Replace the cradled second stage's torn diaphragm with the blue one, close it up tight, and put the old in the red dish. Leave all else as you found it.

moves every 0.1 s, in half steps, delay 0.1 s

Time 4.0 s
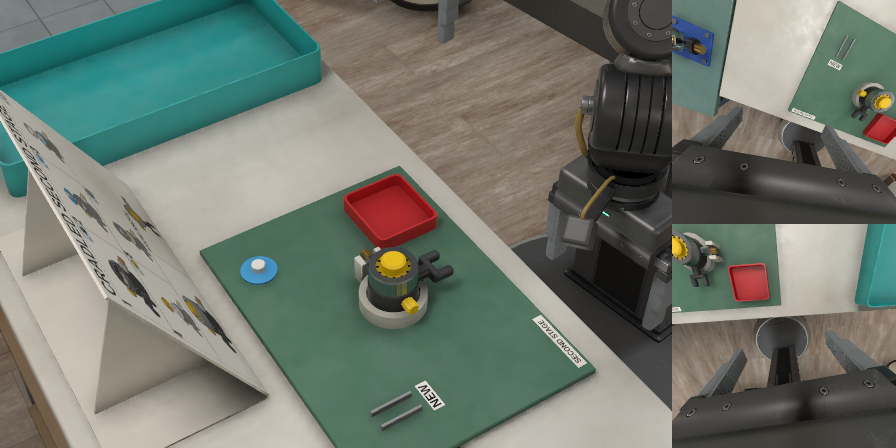C545 R519698536500600500437500577110e514596595 L558701424500600500437500577110e619623439

hold
B500500506
B500500520
B500500538
L505500497 B500500551
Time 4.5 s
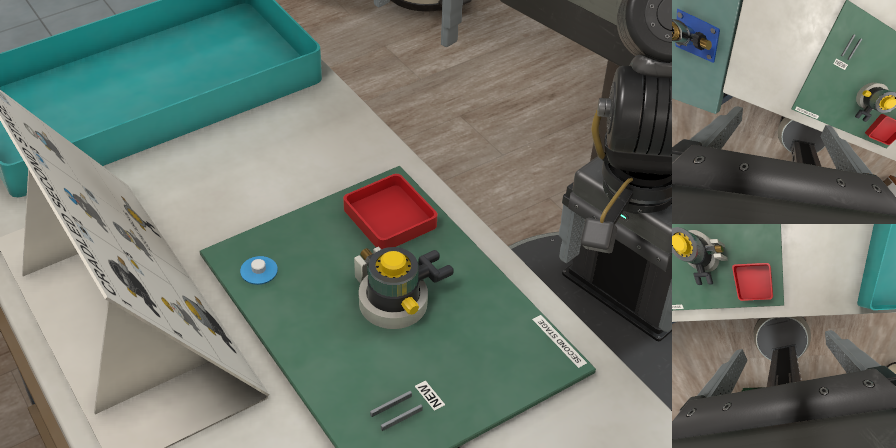C545 R520698533500600500434500575110e513596593 L564701422500600500434500575110e622623440

R505500497 L508500497 B500500558
B500500555
B500500546
B500500531
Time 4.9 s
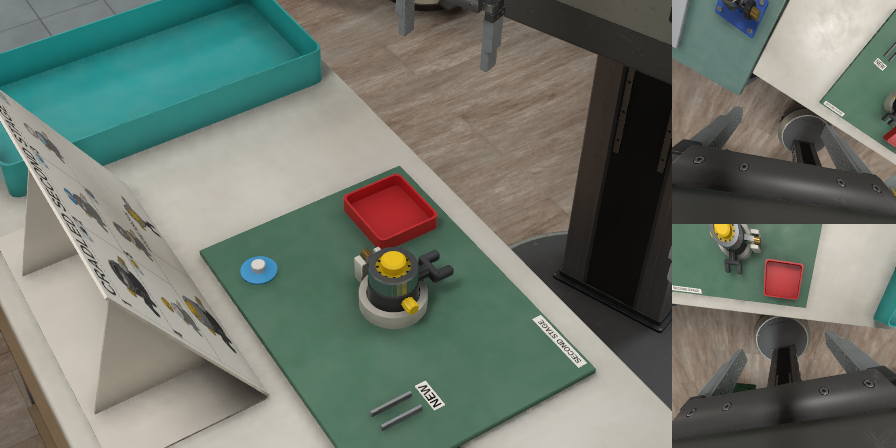C545 R529698518500600500422500563110e512596577 L591701417500600500422500563110e644623444

L494500502
R495500503 L494500502
hold
hold
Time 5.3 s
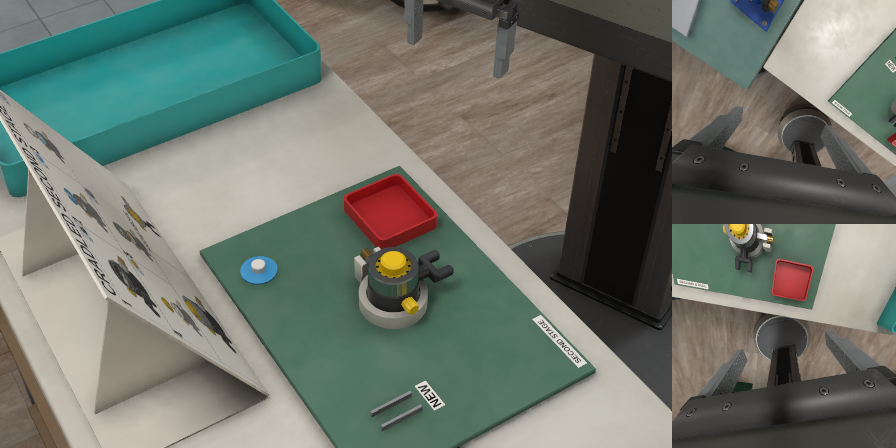C545 R530698516500600500420500560110e512596572 L596701417500600500420500560110e651623446

hold
R502500499500506500465
R497504492500536500500e465520485
R491508484500570500500e434542468
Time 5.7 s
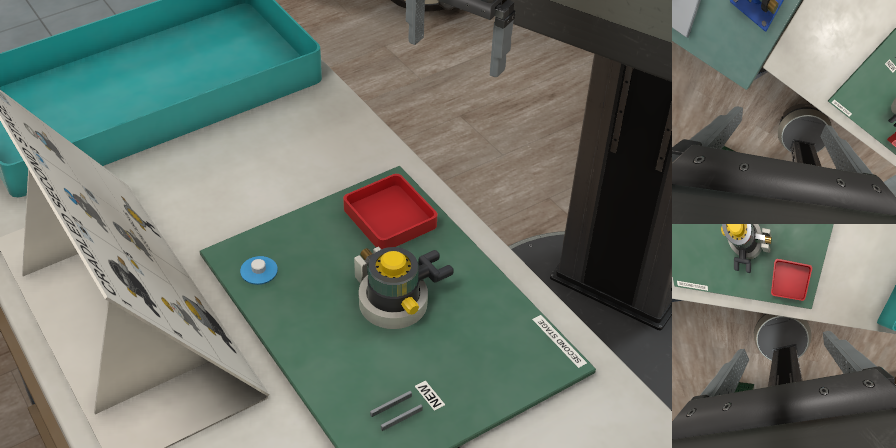C545 R530698516500600500423500563097e511596572 L596701417500600500420500560110e651623446

R487512475500596500500e438546460
R484516467500610500500e467534462
R485522461500616500500e484528460
R484524455500618500500e489528456
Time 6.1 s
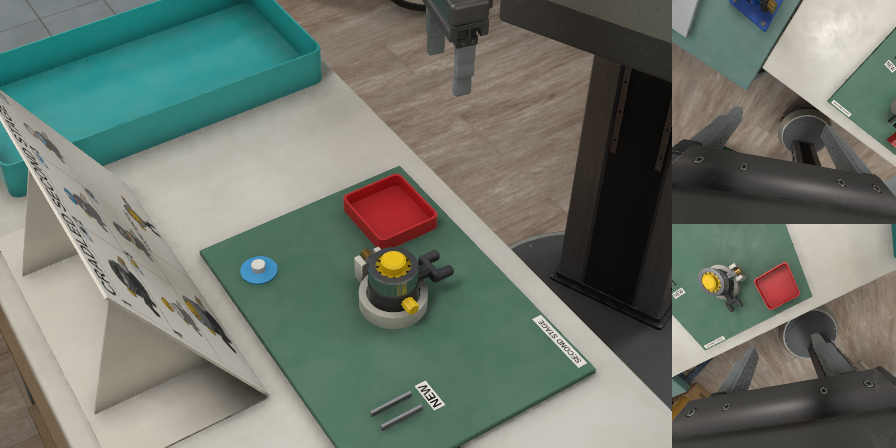C545 R528701510500600500482500598075e501604565 L596701417500600500420500560110e651623446

R481526452498618501500e490530454
R477528450498618501500e490534454
R476530448500618500500e490536454
R476530448500618500500e491538455
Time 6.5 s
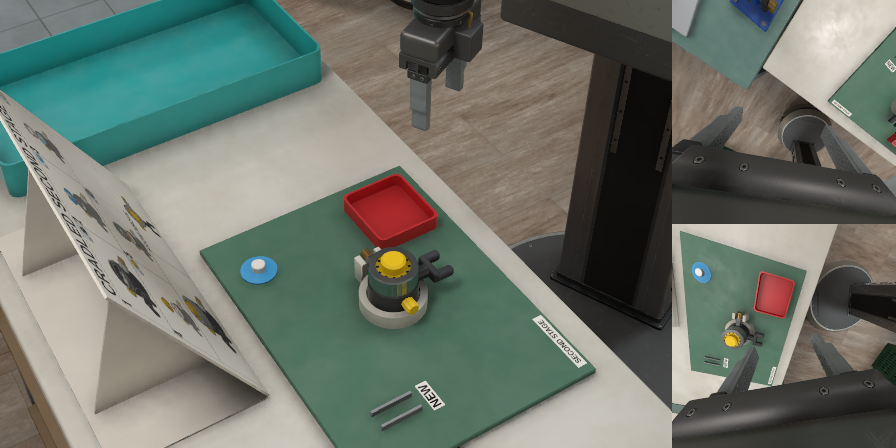C545 R524707500500600500561500579075e498610556 L596701417500600500420500560110e651623446

R479530449498620501500
R480530450498618501500
R479530452498616501500
R477532450500618500500
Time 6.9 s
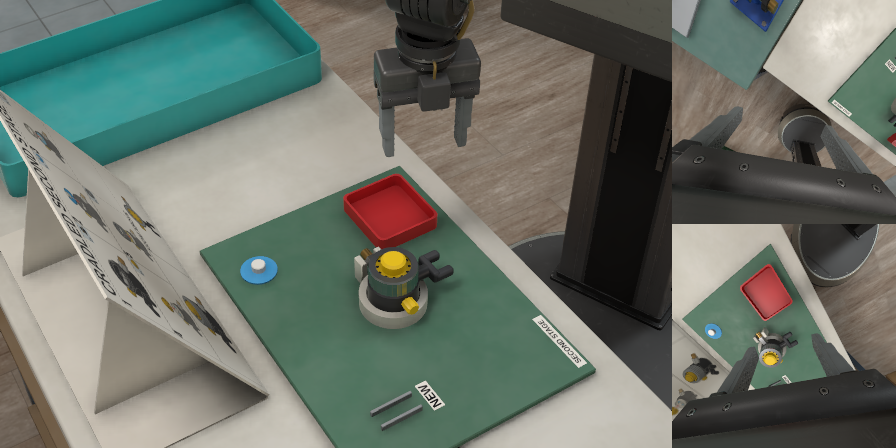C545 R519713490500600500600500506075e496619546 L596701417500600500420500560110e651623446

R480532450500618500500e496546459
R481534452500618500500e499546460
R480534453498616501500
R481534455498618501500
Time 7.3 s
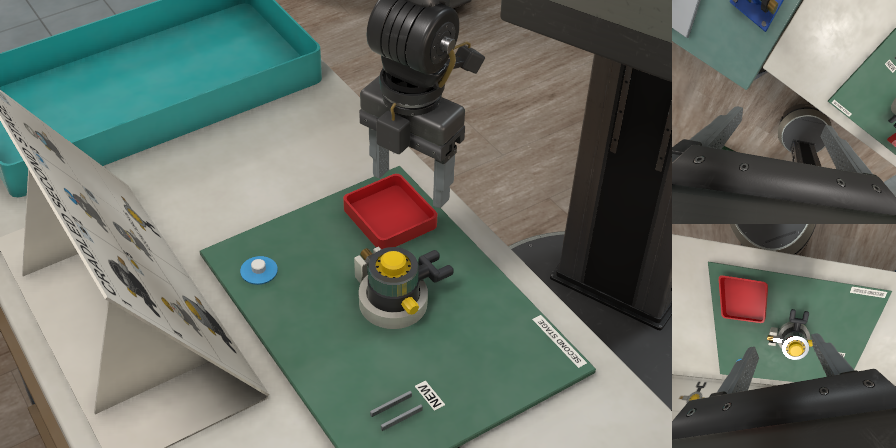C545 R515720479501600500571500429075e495629537 L596701417500600500420500560110e651623446

R481534459498618501500e503546466
R485532464500618500500e506542469
R489526474500618500500e502540474
R492522481500616500500e499534481
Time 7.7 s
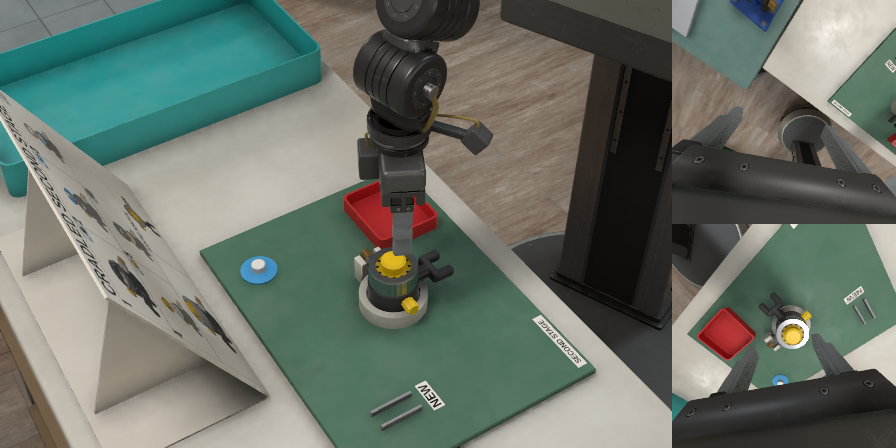C545 R511727471500600500493500400075e495639530 L596701417500600500420500560110e651623446

R494518487498616501500e501522487
R496514491498620501500e503514491
R498512494500618500500e500514493
R498510497500620500500e498512494
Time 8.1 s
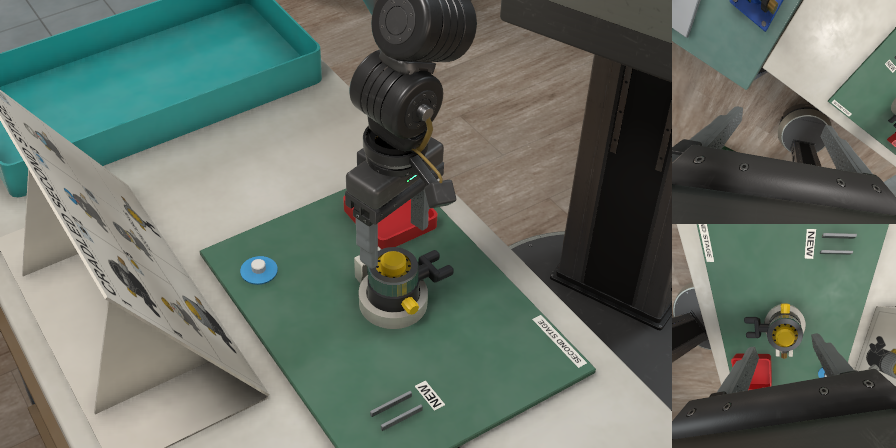C545 R510730469500600500421500439075e495644527 L596701417500600500420500560110e651623446

R499508498500618500500e501504497
R500506500500614500500e499508498
R500504500500588500500
R500502500500556500500
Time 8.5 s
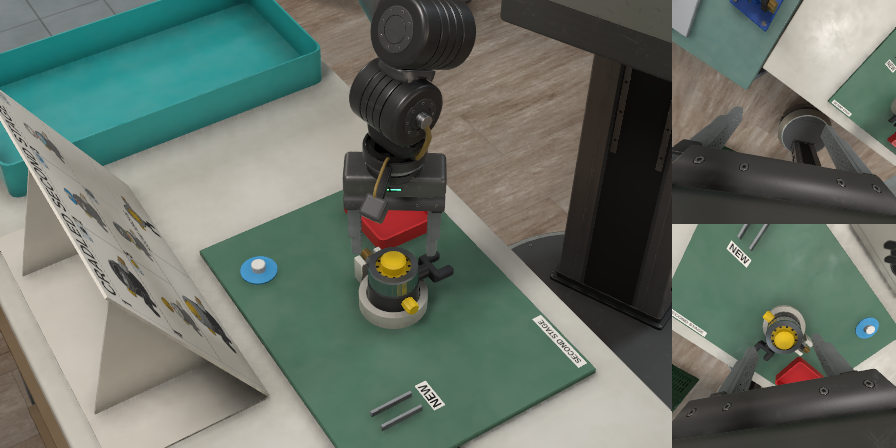C545 R510732468500600500401500515075e495646526 L596701417500600500420500560110e651623446

R500502500500528500500
hold
R500500500
hold
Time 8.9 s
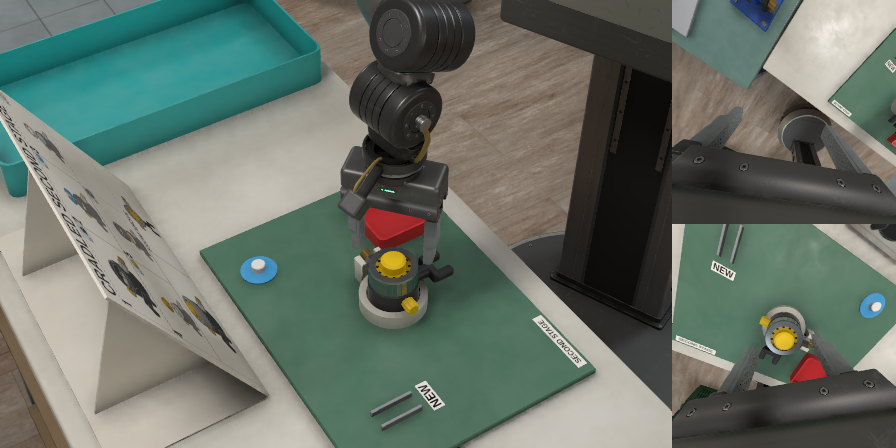C545 R510732468500600500406500533075e494648526 L596701417500600500420500560110e651623446

hold
R500518500
R501534502
R499542503
R498536501
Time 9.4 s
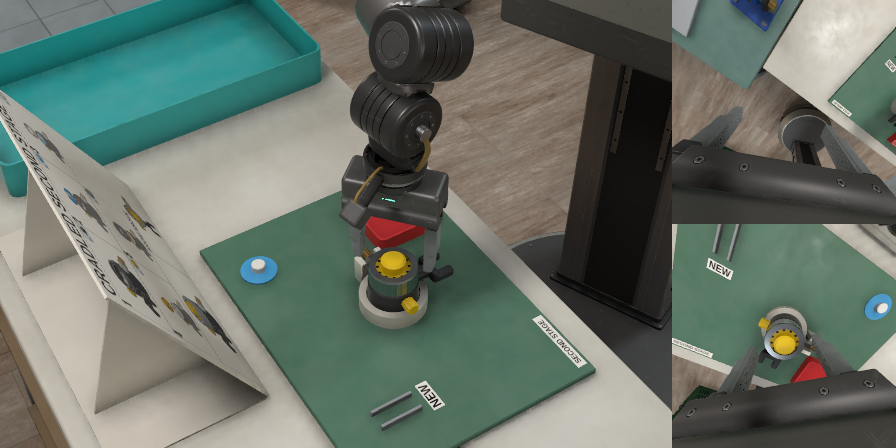C545 R510737468500600500405500533075e494650525 L596701417500600500420500560110e651623446

R498528501
R501520502
R501512502
R500508500
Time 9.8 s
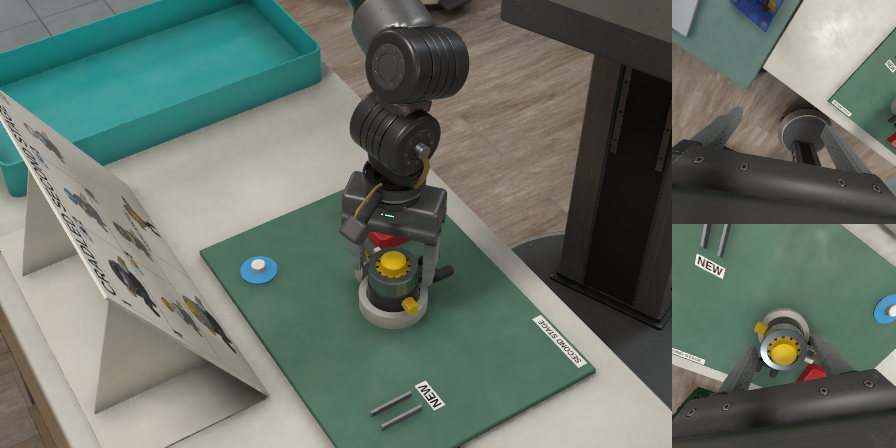C545 R510742468500600500405500533075e493655525 L596701417500600500420500560110e651623446

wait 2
R500500500500500500460
R500500500500500500460
R500500500500500500460
hold
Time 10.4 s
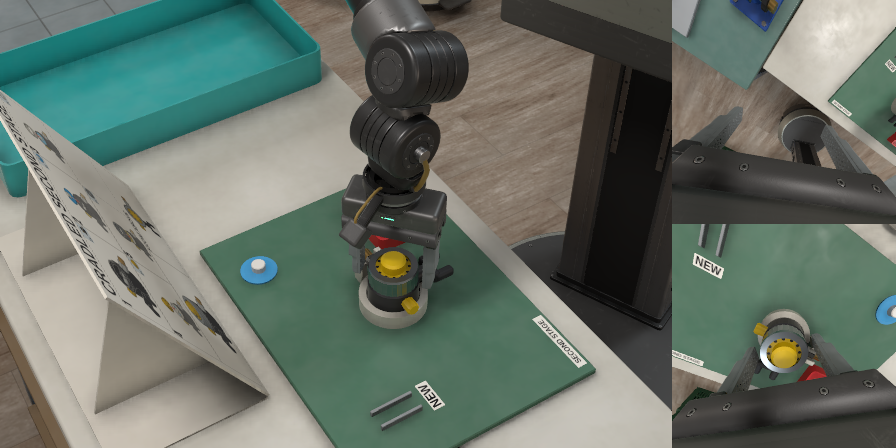C545 R510743468500600500405500533075e493655524 L596701417500600500420500560110e651623446

hold
R501498502500500500460
R501498502500500500490
R500500500500500500490
R500498500500500500490
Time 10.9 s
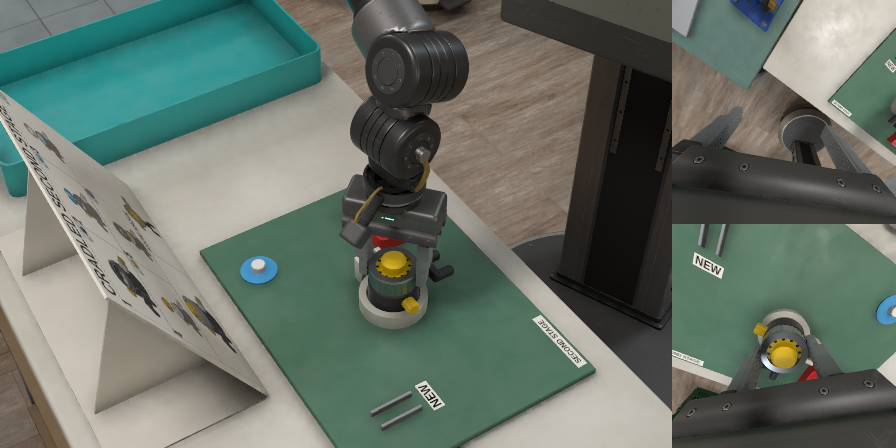C545 R510743468500600501405500533059e493655524 L596701417500600500420500560110e651623446

hold
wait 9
R501498502500454500500e505480504
R501498502500408500500
R500498500500384500500
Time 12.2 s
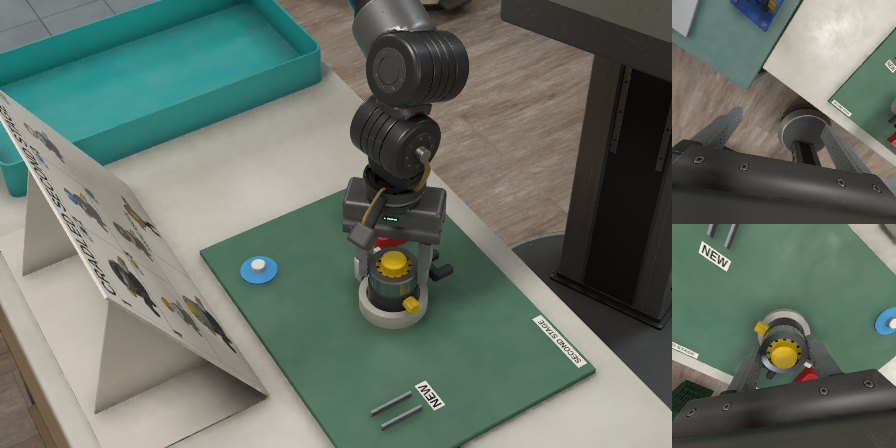C545 R510743468500600500401500513059e493654524 L596701417500600500420500560110e651623446

R500498500500382500500
R500498500500382500500e518468502
R501498502500382500500
R501498502500384500500
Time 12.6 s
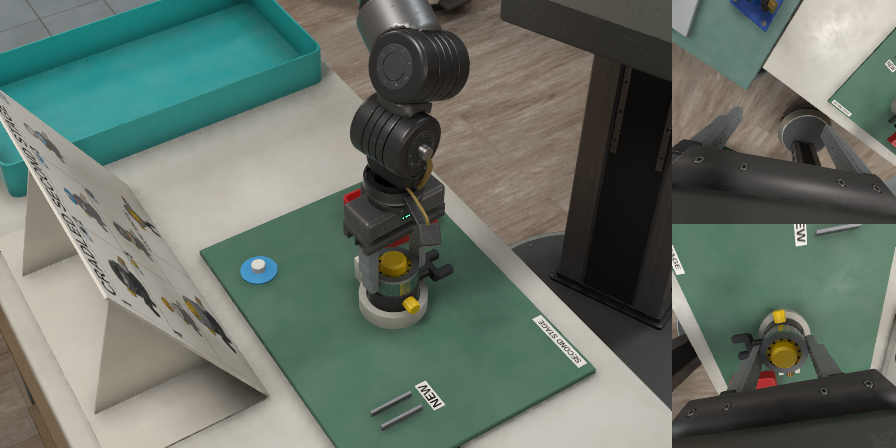C545 R510743468500600500425500434059e496649525 L596701417500600500420500560110e651623446

R501498502500384500500e508486502
R501498502500386500500e500498500
R501498502500384500500
R501498502500384500500e500498500
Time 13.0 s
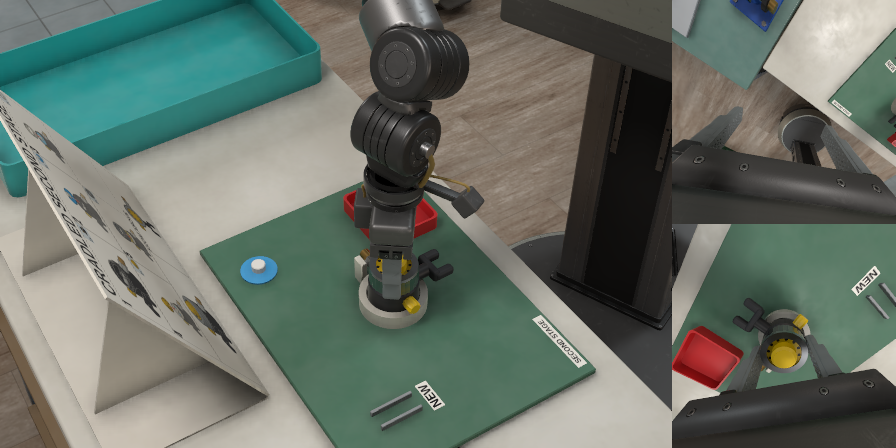C545 R510743468500600500497500400059e498645525 L596701417500600500420500560110e651623446

R501498502500382500500e497504499
R499498503500382500500
R498498501502382499500e503498501
R498498501500384500500e497504499
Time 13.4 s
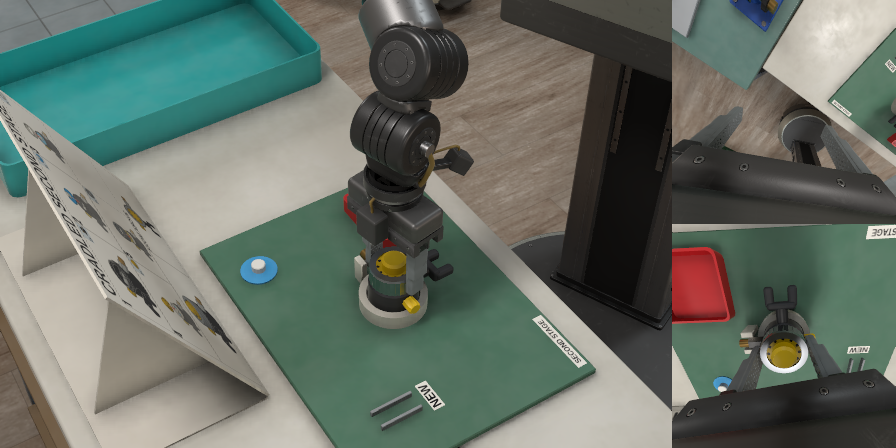C545 R510743469500600500573500432059e498645525 L596701417500600500420500560110e651623446

R500498500500384500500e496506501
R498498501500382500500e500498500
R498498501500384500500e502498499
R500498500500384500500e498500501
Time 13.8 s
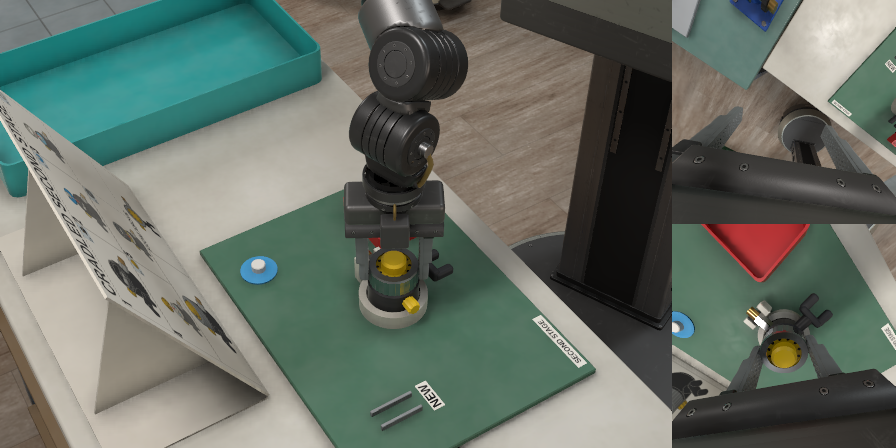C545 R510743469500600500600500508059e498645525 L596701417500600500420500560110e651623446

R500498500500384500500e503498501
R500498500500384500500e502500499
R500498500500384500500e500500500
R500498500500394500500e500498500
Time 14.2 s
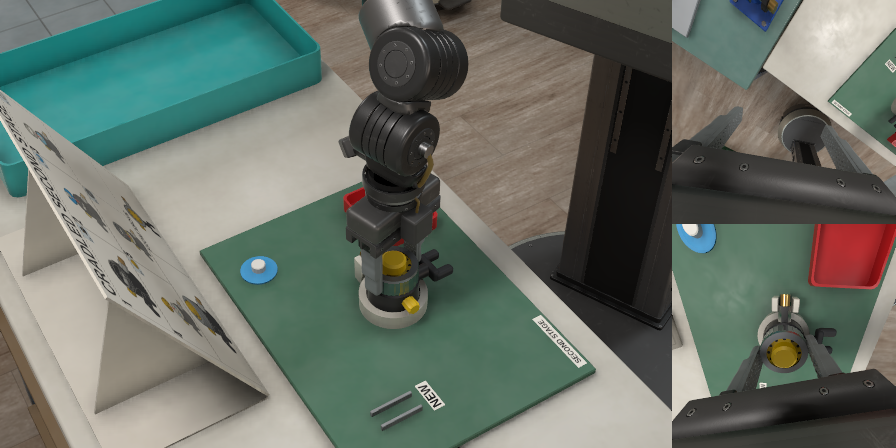C545 R510743469500600500562500579059e498645525 L596701417500600500420500560110e651623446

R499498498500412500500e503496501
R499498498500446500500
R500498500
hold
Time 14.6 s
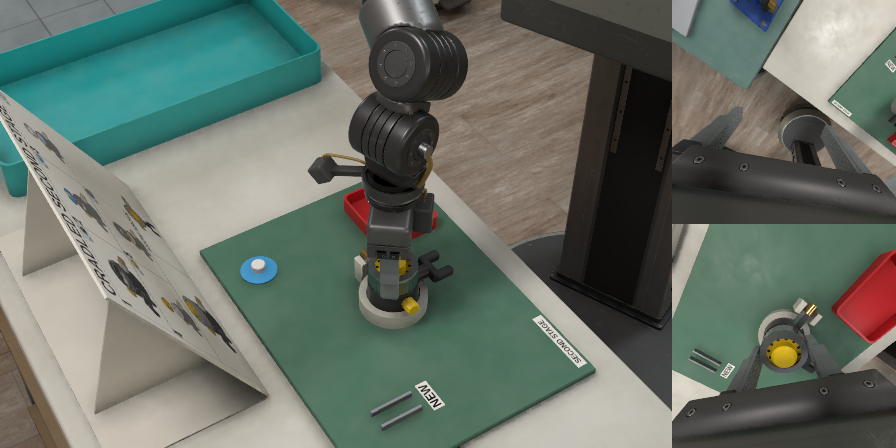C545 R510743468500600500514500599059e499645525 L596701417500600500420500560110e651623446

hold
R501498502500500500510
R501498502500504500500
R500498500500526500500
R500500500500552500500
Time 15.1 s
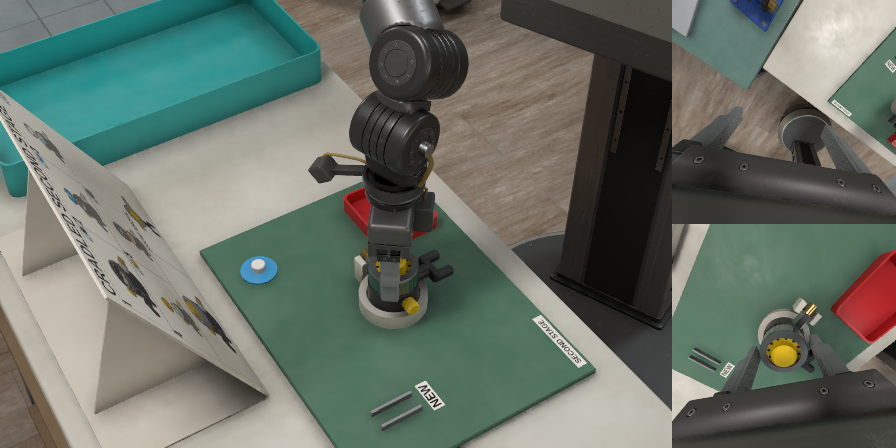C545 R510742468500600500517500599069e499644525 L596701417500600500420500560110e651623446

R500500500500582500500
R500500500500604500500
R501500502500614500500
R501500502500616500500
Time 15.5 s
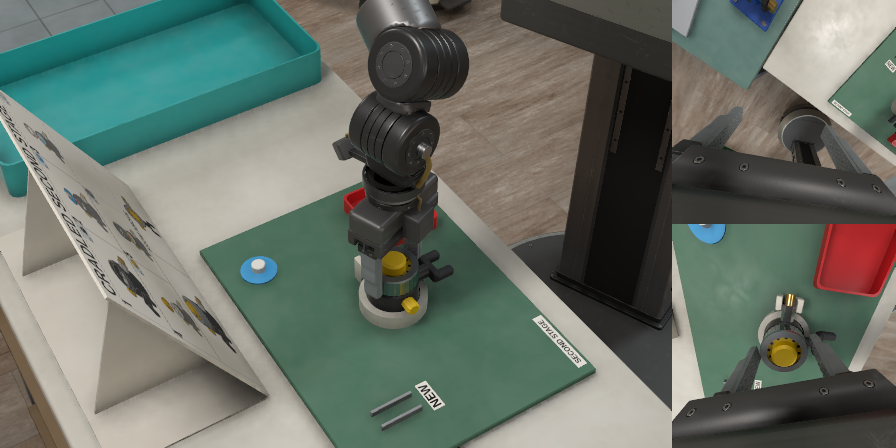C545 R510742468500600500570500571069e496648525 L596701417500600500420500560110e651623446

R500500500500616500500
R500500500500616500500
R500502500500618500500e494514499
R500500500500616500500e499506498
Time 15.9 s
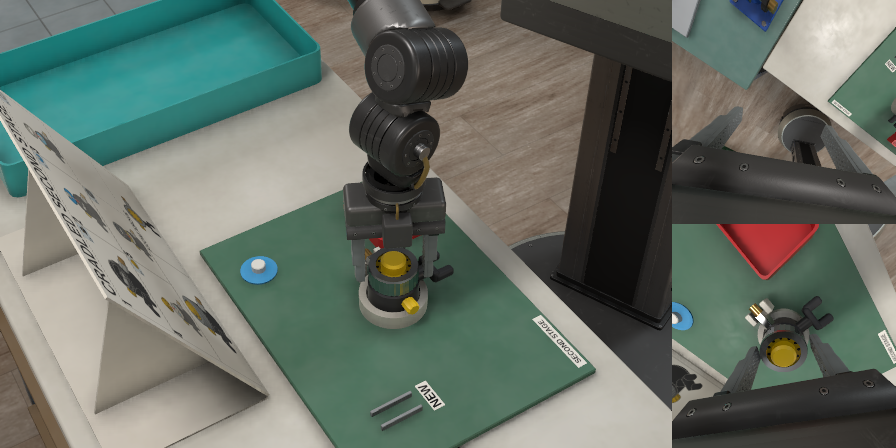C545 R510742468500600500600500495069e493654525 L596701417500600500420500560110e651623446

R500500500500618500500e502498499
R501500502500616500500e502498499
R499500503500614500500e500500500
R500498500500616500500e502498499
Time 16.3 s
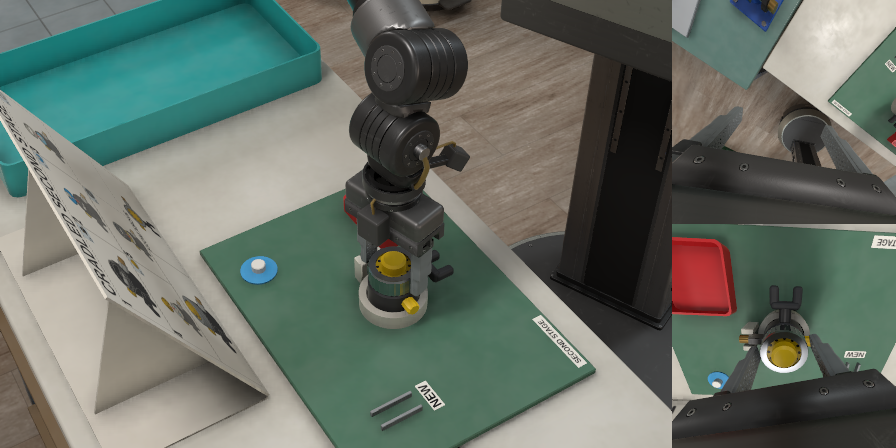C545 R510742468500600500564500423069e492654525 L596701417500600500420500560110e651623446

R500498500500616500500e502500499
R500500500500618500500e502500499
R500502500500616500500e502500499
R500500500500618500500e500500500
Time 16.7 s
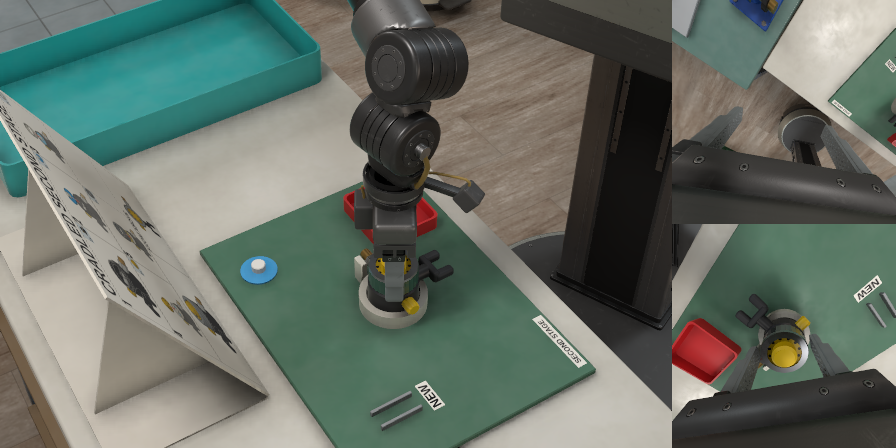C545 R510742468500600500486500401069e492654525 L596701417500600500420500560110e651623446

R500498500500616500500e500500500
R500500500500616500500e500500500
R500500500500616500500e500500500
R501500502500618500500e502500499
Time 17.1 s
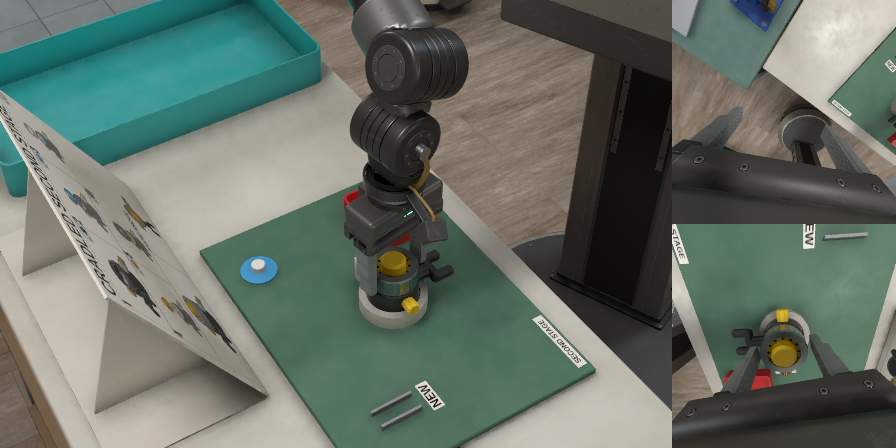C545 R510742468500600500417500444069e493654525 L596701417500600500420500560110e651623446

R501500502500618500500e498502501
R500498500500614500500
R498500501500596500500e498500501
R498500501499572498500
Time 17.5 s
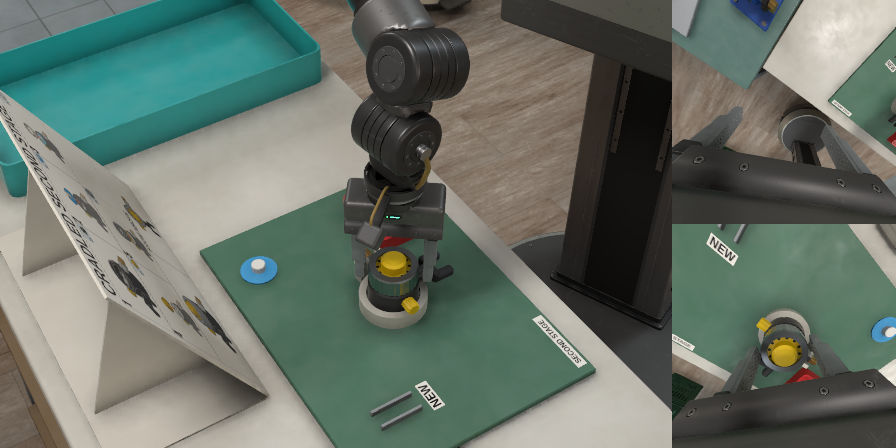C545 R510742468500600500403500522069e492655524 L596701417500600500420500560110e651623446

R500500500500540500500
hold
hold
hold
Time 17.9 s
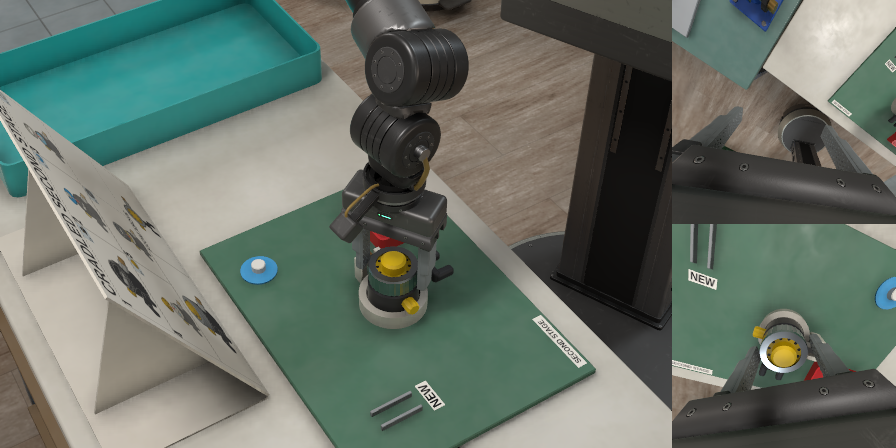C545 R510742468500600500411499546069e492655524 L596701417500600500420500560110e651623446

R501498502499498498460
R501498502499498498460
R500500500500492500460
R500500500500478500490
R500500500500442500490e508482502
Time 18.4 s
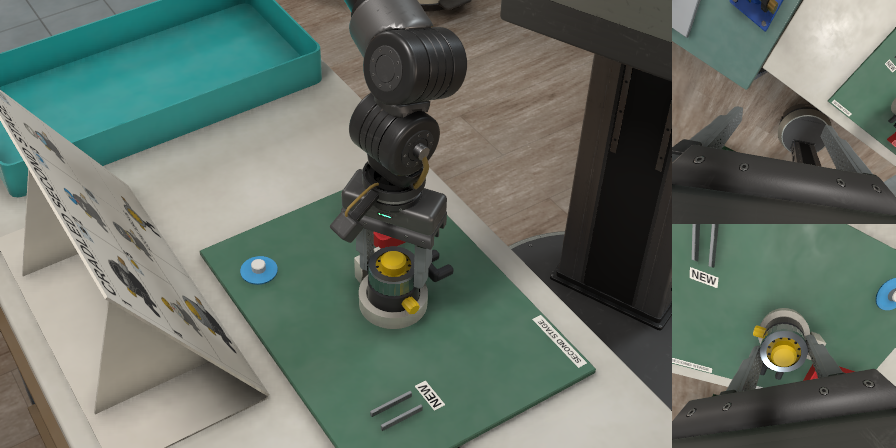C545 R510742469500600500410500544059e492655525 L596701417500600500420500560110e651623446

R500500500500406500490
R500500500500386500500
R500500500500384500500
R500500500500384500500e519470499
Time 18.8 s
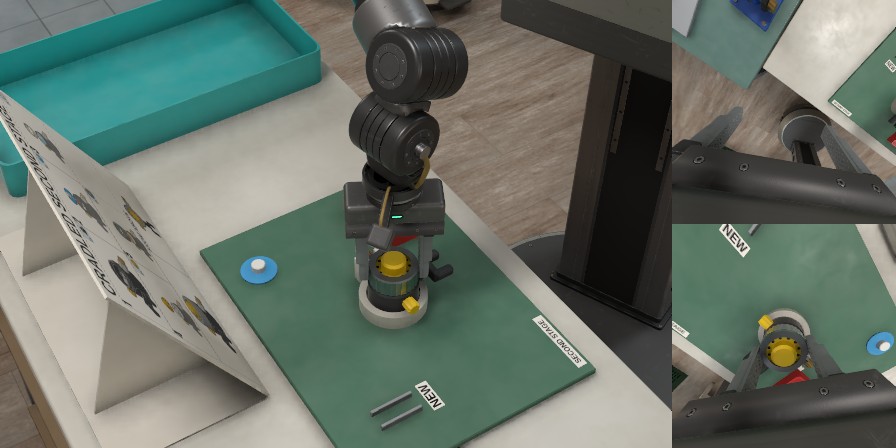C545 R510742469500600500401500488059e494651525 L596701417500600500420500560110e651623446

R500500500500384500500
R500500500500384500500
R500500500500384500500e510486500
R500500500500384500500e504494499
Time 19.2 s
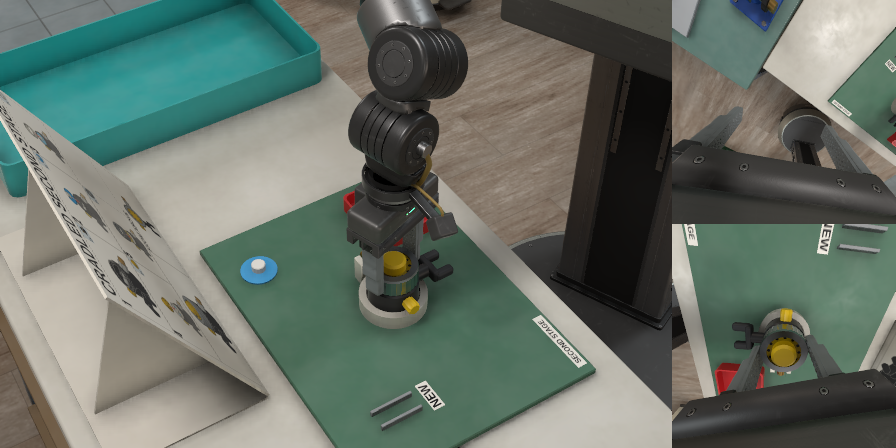C545 R510742468500600500443500418059e497646525 L596701417500600500420500560110e651623446

R500500500500384500500e500500500
R501500502500384500500e500500500
R501500502500384500500e500500500
R500500500500382500500e500500500
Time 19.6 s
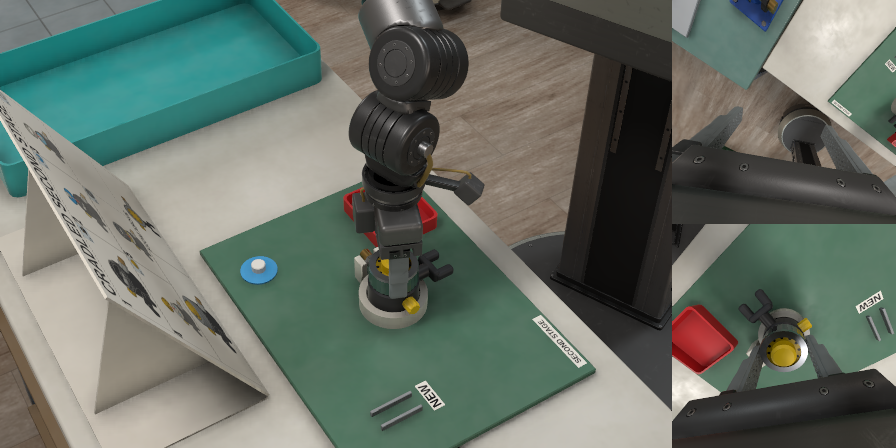C545 R510742468500600500522500402059e498645525 L596701417500600500420500560110e651623446

R500500500500384500500e500500500
R500500500500384500500e498502501
R500500500500384500500e498498504
R500500500500382500500e500500500
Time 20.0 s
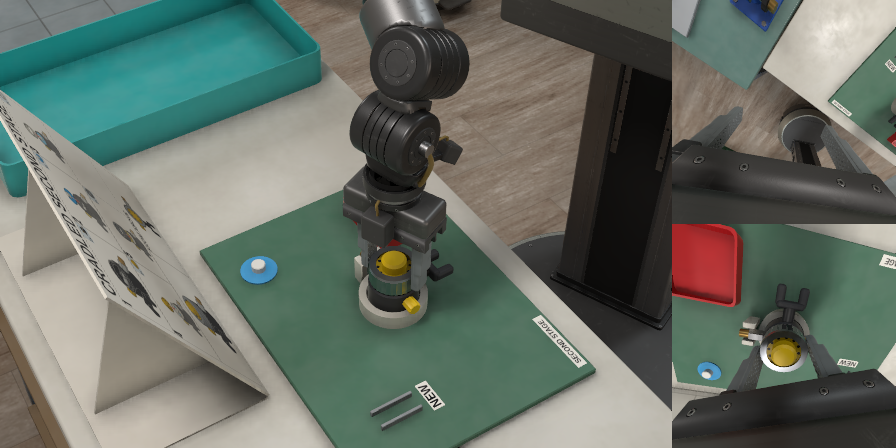C545 R510742468500600500587500451059e498645525 L596701417500600500420500560110e651623446

R500500500500384500500e498500501
R500500500500384500500e500500500
R498500501500384500500e501496502
R498500501500382500500e498500501
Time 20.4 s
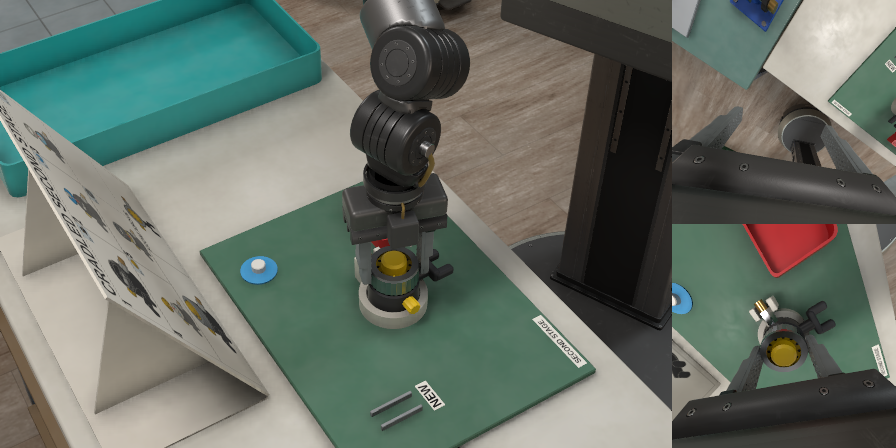C545 R510742468500600500595500531059e498645525 L596701417500600500420500560110e651623446

R498500501500384500500e496504501
R500500500500388500500e500500500
R500500500500398500500e498502501
R500500500500434500500
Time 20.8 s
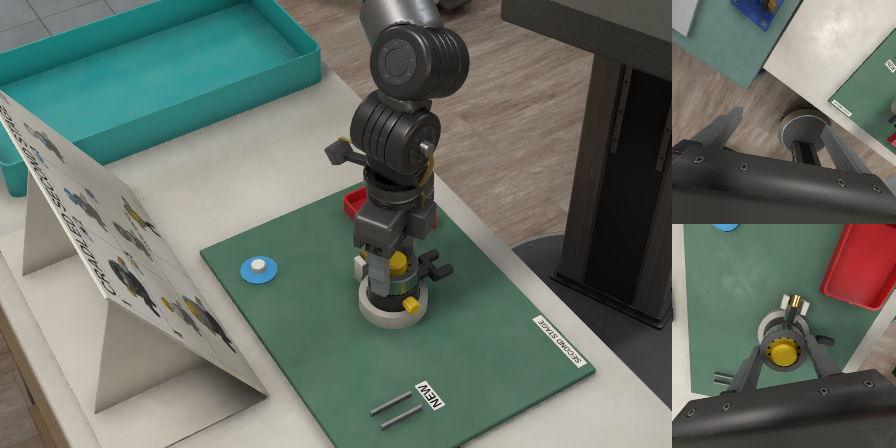C545 R510742468500600500541500591059e498645525 L596701417500600500420500560110e651623446

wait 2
R498500501500500500500
hold
R498500501500500500510
hold
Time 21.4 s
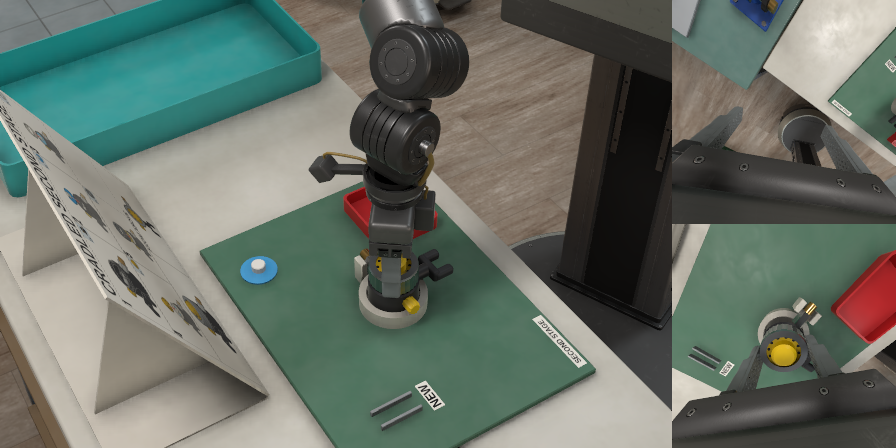C545 R510742468500600500514500599059e498645525 L596701417500600500420500560110e651623446

R500500500500514500500
R500500500500538500500
R500500500500568500500
R500500500500594500500
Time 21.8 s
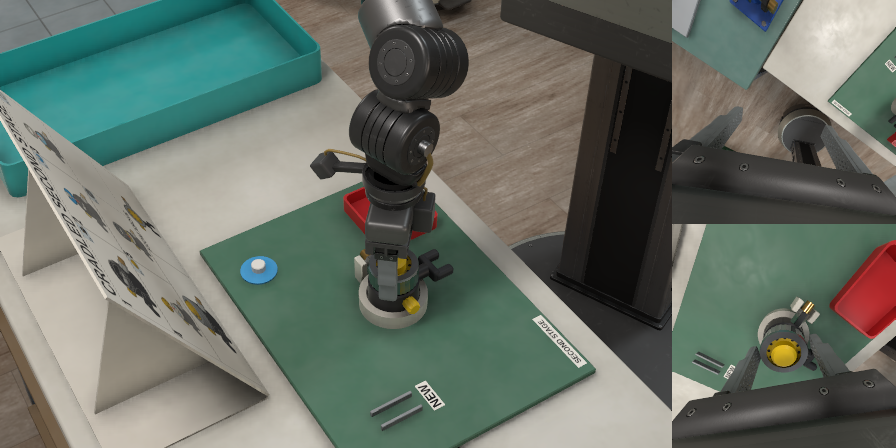C545 R510742469500600500525500597069e497646525 L596701417500600500420500560110e651623446

R501500502500610500500
R500500500500614500500
R500500500500616500500
R500500500500618500500
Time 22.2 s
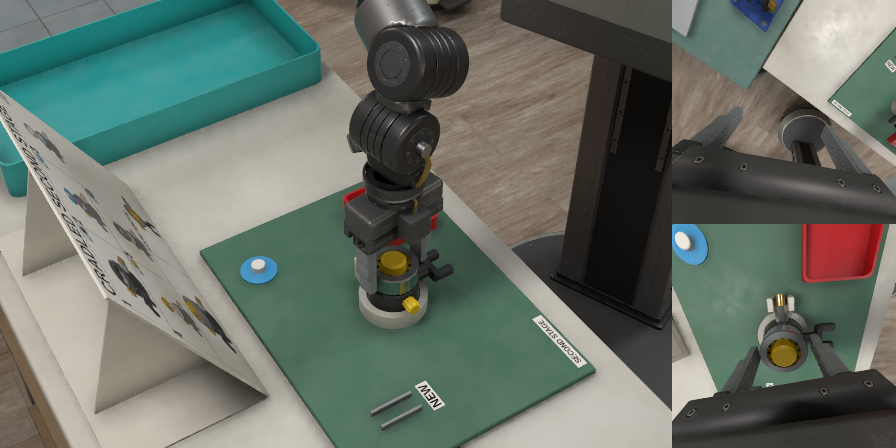C545 R510742469500600500583500555069e494651525 L596701417500600500420500560110e651623446

R500500500500616500500e496512498
R500500500500616500500e502498499
R501500502500618500500
R501500502500616500500e500500500
